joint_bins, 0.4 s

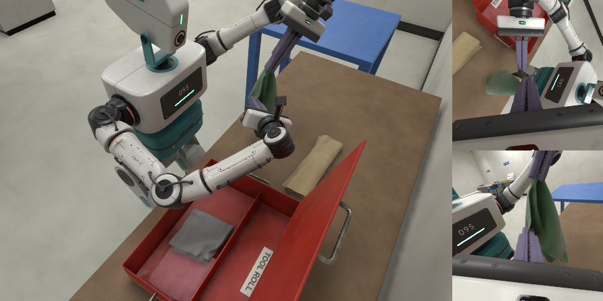R joints 84 14 -59 71 144 -91 -42, 368 77 272, -66 68 -30, 74 57 -36, 2. L joints 127 30 -84 62 147 -115 -164, 391 118 385, -29 -46 -84, -60 -59 54, 3. Torso joints 288. Base. Camera 711 -583 904, -36 54 -76, 82 57 1

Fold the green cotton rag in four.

151 133 125 134 112 130 144 0 128 136 126 128 129 131 147 0 128 128 128 128
